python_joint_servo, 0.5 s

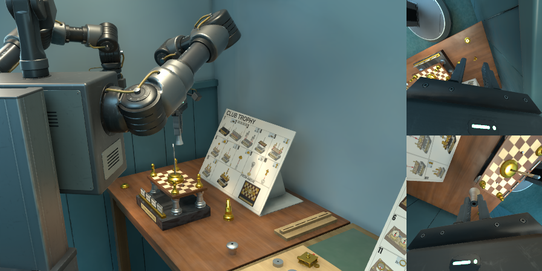R joints 120 26 -121 105 -67 21 79, 524 -220 246, 1 0 -100, -100 6 -1, 16. L joints 121 -4 -121 68 -71 40 75, 590 39 313, 0 0 -100, 100 7 0, 37. Torso joints 734. Base. Camera -868 -606 674, 93 20 -30, 19 -98 -4
right.servo_j([2.090, 0.459, -2.111, 1.833, -1.168, 0.366, 1.381])
right.gripper.move(0.016)
left.servo_j([2.107, -0.072, -2.105, 1.191, -1.241, 0.699, 1.309])
left.gripper.move(0.037)
torso.move(0.734)
base.move(0.000, 0.000, 0.000)

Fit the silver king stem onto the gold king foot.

right.servo_j([2.293, 0.591, -2.023, 2.245, -1.188, 0.450, 1.269])
right.gripper.move(0.000)
left.servo_j([2.108, -0.072, -2.106, 1.190, -1.241, 0.700, 1.308])
